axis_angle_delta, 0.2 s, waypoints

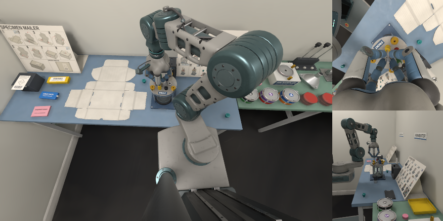R 392 171 250, 1 0 -100, 100 -8 0, 16, tips 0 -17 156, 17 0 156, 0 18 157, -17 0 156. Base. Camera -1 159 755, 40 -2 -92, -6 -100 0

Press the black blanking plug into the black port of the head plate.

position: 2.0 -0.4 4.6; rotation: -0.67 0.74 0.00 0.7; gripper: 2.0; thumb: 0.0 -0.2 0.1; index: 0.2 0.0 0.1; middle: 0.0 0.2 0.0; ring: -0.2 0.0 0.1
base: 0.0 0.0 0.0
